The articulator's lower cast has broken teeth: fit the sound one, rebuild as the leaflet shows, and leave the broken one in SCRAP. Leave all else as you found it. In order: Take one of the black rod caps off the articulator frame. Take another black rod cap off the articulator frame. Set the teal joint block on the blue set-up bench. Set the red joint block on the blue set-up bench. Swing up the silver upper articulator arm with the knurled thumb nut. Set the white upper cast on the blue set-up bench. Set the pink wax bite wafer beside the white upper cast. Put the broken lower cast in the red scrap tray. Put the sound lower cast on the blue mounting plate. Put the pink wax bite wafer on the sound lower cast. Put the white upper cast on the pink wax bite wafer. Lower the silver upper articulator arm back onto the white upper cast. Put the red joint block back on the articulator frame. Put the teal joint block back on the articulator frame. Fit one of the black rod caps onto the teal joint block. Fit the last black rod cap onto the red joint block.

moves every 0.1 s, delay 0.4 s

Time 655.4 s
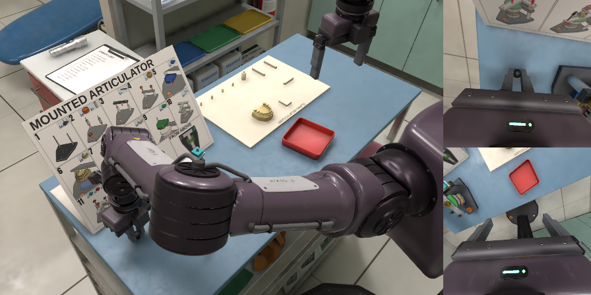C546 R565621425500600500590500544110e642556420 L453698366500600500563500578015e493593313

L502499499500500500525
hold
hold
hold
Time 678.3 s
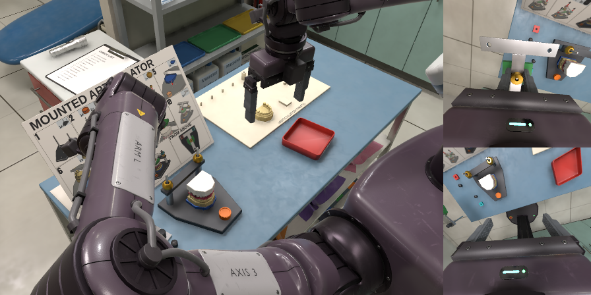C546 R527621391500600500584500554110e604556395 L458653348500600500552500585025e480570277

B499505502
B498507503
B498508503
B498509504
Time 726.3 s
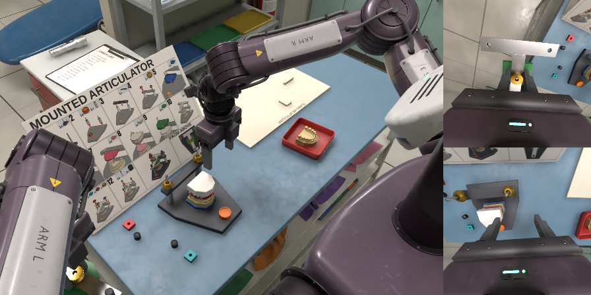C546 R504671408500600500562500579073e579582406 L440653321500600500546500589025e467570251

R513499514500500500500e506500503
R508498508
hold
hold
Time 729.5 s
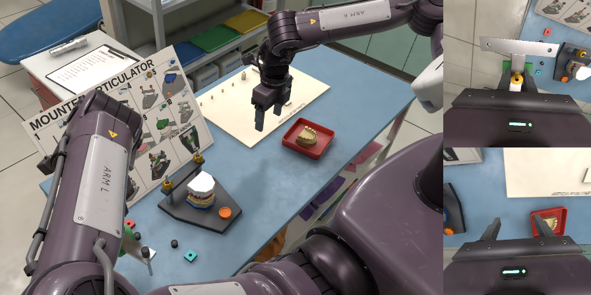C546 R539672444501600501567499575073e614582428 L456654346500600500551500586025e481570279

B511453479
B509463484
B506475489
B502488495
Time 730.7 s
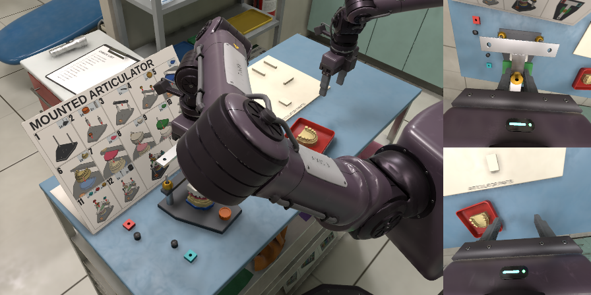C546 R584672476500600500575499566073e653582450 L490653389500600500561500579025e504571316

hold
hold
hold
L501507502
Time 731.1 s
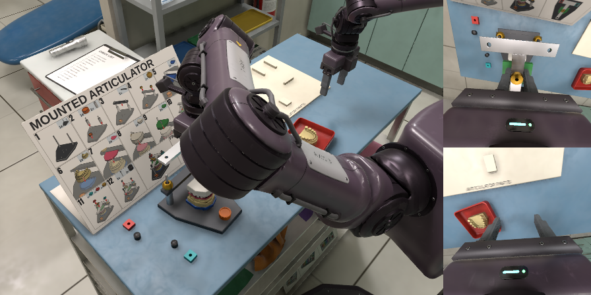C546 R585673477500600500575500566073e653582450 L491653390500600500561500579025e504571316

L499517502
L498521502
L498521502
L500516501
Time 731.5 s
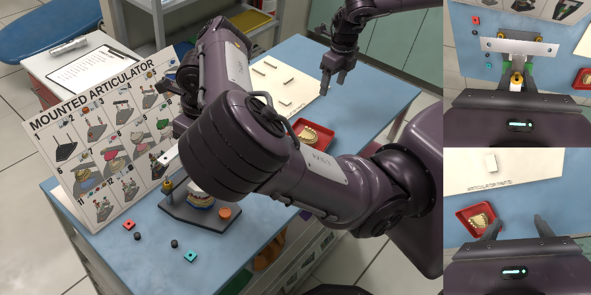C546 R585673477500600500575500566073e653582450 L490654390500600500561500579025e504571317

L501509500
L502503499
hold
hold
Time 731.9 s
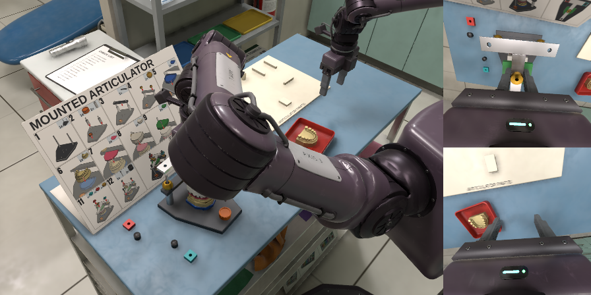C546 R585673477500600500575500566073e653582450 L489664391500600499561500579025e500574319

hold
L501500499
L501502500
L502503500
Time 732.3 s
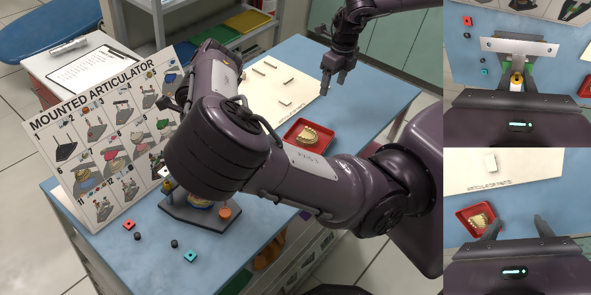C546 R585673477500600500575500566073e653582450 L489665391500600500561500579025e500575319

L502503500
L502503499
L501503499
L501503499
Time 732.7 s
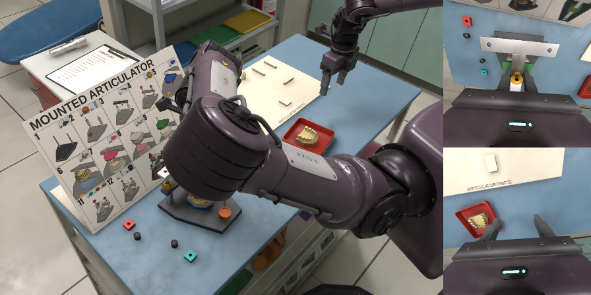C546 R585673477500600500575500566073e653582450 L489667391500600500561500579025e499575319

L501503499
L502503500
L502503500
L501503499
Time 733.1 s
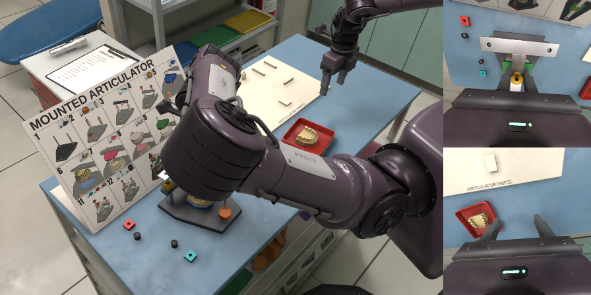C546 R585673477500600500575500566073e653582450 L489669391500600500561500579025e499576320

L501504499
L501504499
L502503499
L502503500
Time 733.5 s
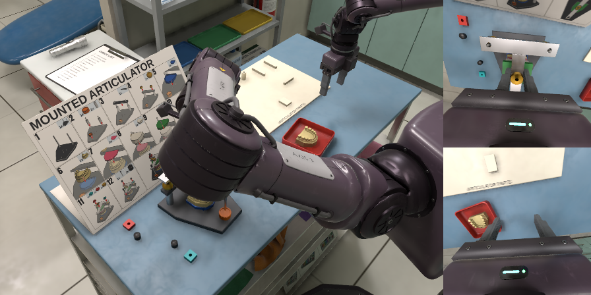C546 R585673477500600500575500566073e653582450 L489671391500600500561500579025e498577320

L502503500
L501502500
L501500499
hold
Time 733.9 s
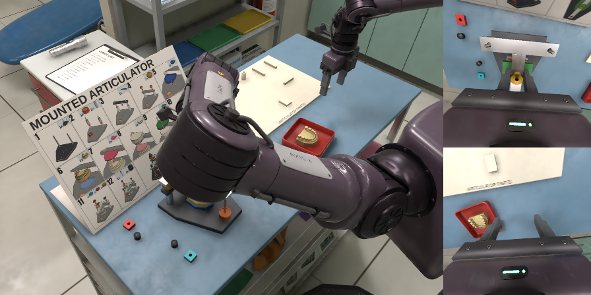C546 R585673477500600500575500566073e653582450 L489674391500600500561500579025e497578321

hold
L501500499501500500515
hold
L501499499500500501500
hold
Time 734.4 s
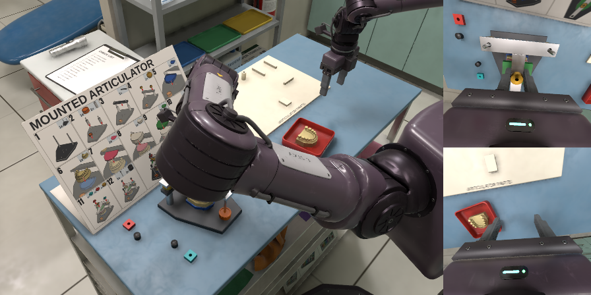C546 R585673477500600500575500566073e653582450 L489674391500600500561500579025e497578321

hold
hold
L502494499
L502484499
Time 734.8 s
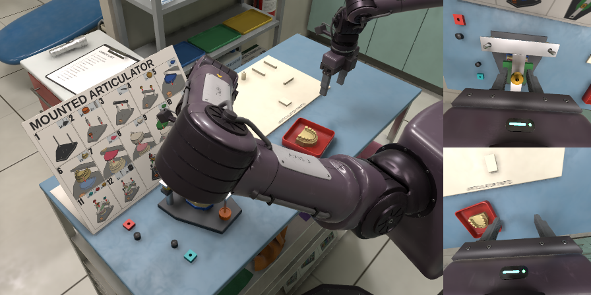C546 R585673477500600500575500566073e653582450 L489674391500600500561500579040e497578321

L498477498
L492475495
L481477491
L468482486e507493497
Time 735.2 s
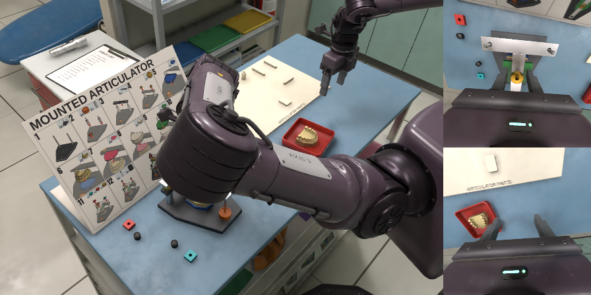C546 R585673477500600500575500566073e653582450 L489671391500600500561500579040e498577320

L460490482e504495499
L457497480e500498502
L456505480
L458512481
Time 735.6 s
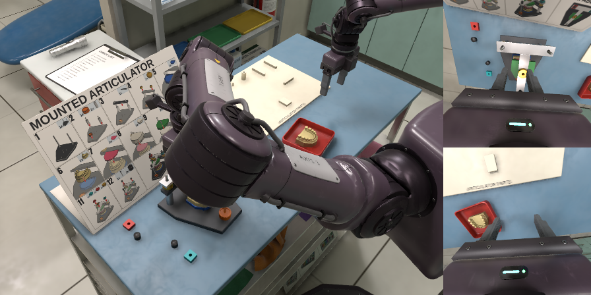C546 R585673477500600500575500566073e653582450 L480662388500600501561500579040e501574317

L462521483
L467529485
L474536488500501501500
L482540491
